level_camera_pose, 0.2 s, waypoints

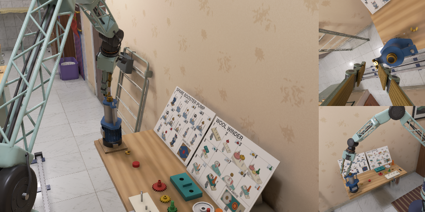R -278 587 1600, -19 89 42, -21 38 -90, 45. Base. Camera 913, 0 40 92, 100 0 0
R431647650481589542479538410045 B500500500

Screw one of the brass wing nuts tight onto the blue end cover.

R430647650488595529498529404045
